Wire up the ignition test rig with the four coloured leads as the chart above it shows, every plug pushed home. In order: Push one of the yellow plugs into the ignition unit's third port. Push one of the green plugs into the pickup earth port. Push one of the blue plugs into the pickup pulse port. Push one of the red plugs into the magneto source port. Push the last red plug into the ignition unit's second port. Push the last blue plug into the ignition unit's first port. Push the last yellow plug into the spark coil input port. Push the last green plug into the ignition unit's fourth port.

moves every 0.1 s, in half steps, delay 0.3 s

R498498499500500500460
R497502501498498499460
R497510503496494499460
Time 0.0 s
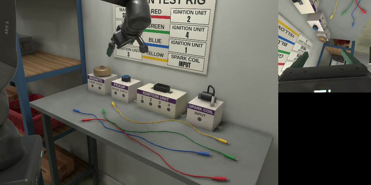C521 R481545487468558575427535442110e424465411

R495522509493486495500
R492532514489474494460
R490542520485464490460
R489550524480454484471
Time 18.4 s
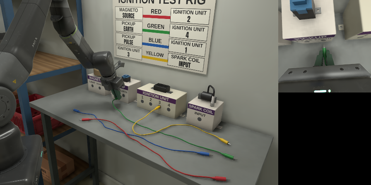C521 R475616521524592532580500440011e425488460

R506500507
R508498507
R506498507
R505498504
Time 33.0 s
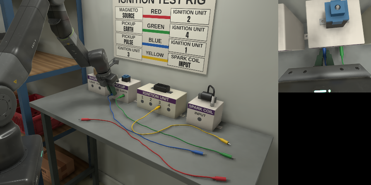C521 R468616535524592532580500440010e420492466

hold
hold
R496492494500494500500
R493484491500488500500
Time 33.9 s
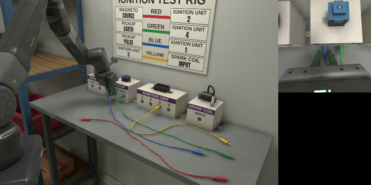C521 R466613532521592534585500448024e420489463

R468490439500430500500
R469494435500428500500
R470496433499428502500
R470498433497428501500
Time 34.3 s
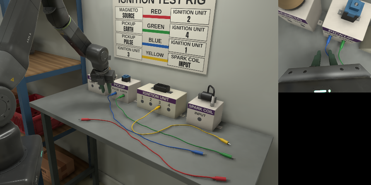C521 R460608522506591540599499487024e420481453

R472498432500428500500
R475500431500428500500
R475500431500428500500
R474502432500428500500
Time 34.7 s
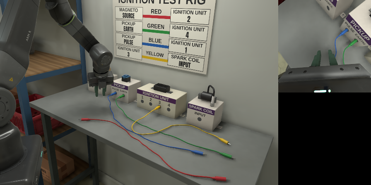C521 R453607509485592537592500539024e424478446

R474504432500428500500
R475510435498430499500
R475518437498430499500
R477524447499436502500
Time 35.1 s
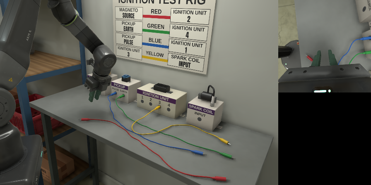C521 R448608494468591525559499580024e427477443

R483526459499448502500
R489524472500464500500
R494518483500476500500
R497508490500488500500
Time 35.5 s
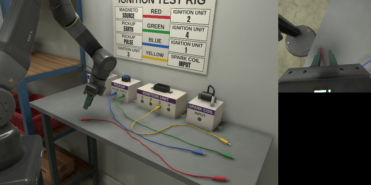C521 R443611481460591505513500599024e428479445

hold
hold
R501510498
R500524500
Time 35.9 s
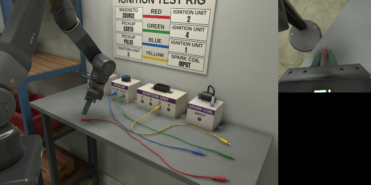C521 R442615478459591497493500600024e429481449

R500534500
R498536499
R499528497
R499516497
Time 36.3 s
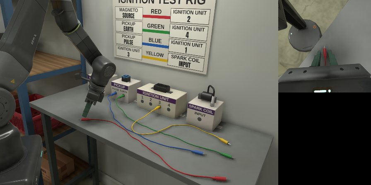C521 R442619478459591497493500600024e430483450

R501506498
R499502497
hold
R499500497500498500477
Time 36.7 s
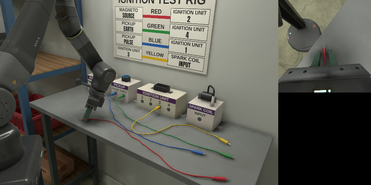C521 R442624478459591497493500600024e433487454

hold
hold
hold
hold
hold
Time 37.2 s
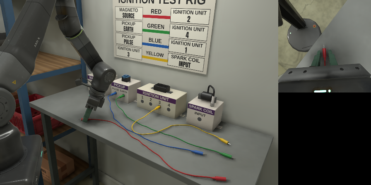C521 R442624478459591497492500600020e433487455

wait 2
R498492499501504498500
R499482502501510498500
R498466506500522500500
R497454514500534500500
R496446528500548500500
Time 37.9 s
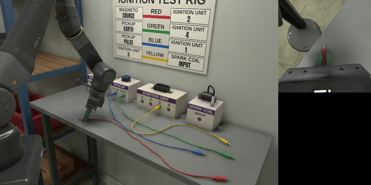C521 R442624478459591497493500600010e432486454

R494448545500560500500
R493458559502566501500
R493468570502566501500
R492480576502566501500
